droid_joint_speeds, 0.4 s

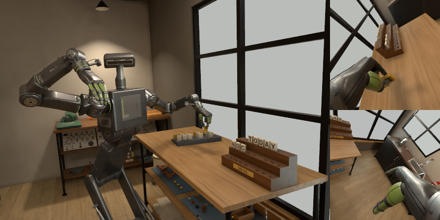R joints 44 110 0 118 111 -87 27, 302 -387 466, 0 0 -100, 100 0 0, 96, tips 15 -12 123, 21 106 124, 4 106 125, -13 107 122, -28 104 102. L joints -31 61 43 123 71 -70 5, 366 428 190, 5 -2 -100, -99 14 -6, 0, tips 15 -36 124, 16 -57 126, 7 -45 63, -10 -42 56, -22 -41 51. Torso joints 453. Base. Camera 1147 -1007 566, -61 78 -15, 79 61 -6

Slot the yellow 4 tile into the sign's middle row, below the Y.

[0.00, 0.00, 0.00, 0.00, 0.00, 0.00, 0.00, 0.00, 0.000, 0.000, 0.000, 0.000, 0.000, 0.000, 0.000, 0.000, 0.000, 0.000, 0.000, 0.000, 0.000, 0.000, 0.000, 0.40, 0.62, -0.83, 0.00, -0.30, 0.36, 0.89, 0.99, 0.000, 0.000, 0.000, 0.000, 0.000, 0.000, 0.000, 0.000, 0.000, 0.000, 0.000, 0.000, 0.000, 0.000, 0.000, 0.000, 0.000, 0.000, 0.000]
